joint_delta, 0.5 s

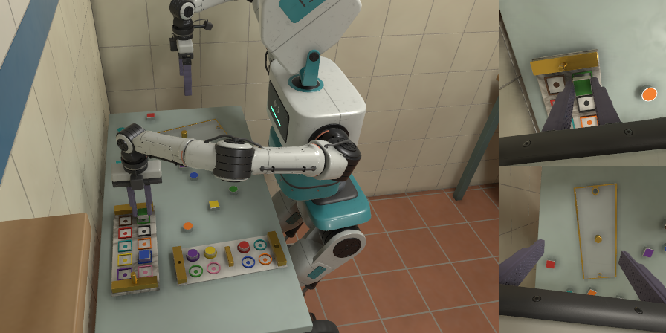R joints -11 128 23 110 128 -85 30, 373 -346 201, 0 0 -100, 0 100 0, 128. L joints 108 15 -118 68 -64 77 -46, 560 103 51, 0 0 -100, -100 3 0, 29. Torso joints 277. Base. Camera 515 1070 1014, -20 -74 -64, -97 23 5

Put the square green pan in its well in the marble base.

L485500495504490483504490 B500500500
